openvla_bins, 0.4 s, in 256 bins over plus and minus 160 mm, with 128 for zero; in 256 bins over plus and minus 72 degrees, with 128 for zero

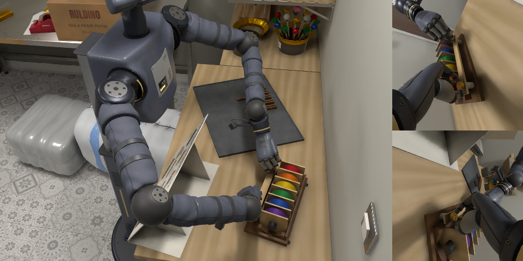R 194 264 1288, 47 54 70, -29 -65 70, 10, tips 15 28 124, 16 62 125, 6 43 73, -10 40 65, -22 40 58. L 276 135 1419, 47 68 56, 16 -69 70, 9, tips 16 -31 124, 15 -66 125, 6 -44 73, -9 -40 65, -21 -39 59. Base. Camera 1170, -4 -72 -69

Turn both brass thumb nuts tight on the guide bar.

128 128 129 130 156 154 0 129 135 126 129 123 125 128 128 126 128 128 126 128 128 127 127 128 129 130 151 150 0 129 122 125 129 134 125 128 128 126 128 128 126 128 127 126 128 128 128
